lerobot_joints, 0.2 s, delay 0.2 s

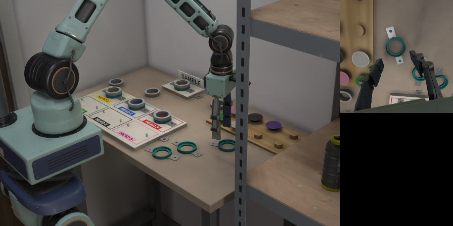R joints -7 39 -38 108 34 44 17, 465 -184 64, 0 0 -100, -92 -40 0, 71. Torso joints 399. Base. Camera -537 -1224 876, 54 70 -47, 77 -63 -5
{"j1.pos": -6.8, "j2.pos": 39.4, "j3.pos": -38.0, "j4.pos": 107.9, "j5.pos": 33.6, "j6.pos": 44.3, "j7.pos": 16.9, "grip.pos": 51, "t1.pos": 398.7, "forward.pos": 0.0, "left.pos": 0.0, "turn_left.pos": 0.0}

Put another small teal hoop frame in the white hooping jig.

{"j1.pos": -2.6, "j2.pos": 42.4, "j3.pos": -35.4, "j4.pos": 106.2, "j5.pos": 34.9, "j6.pos": 42.1, "j7.pos": 11.9, "grip.pos": 51, "t1.pos": 398.7, "forward.pos": 0.0, "left.pos": 0.0, "turn_left.pos": 0.0}
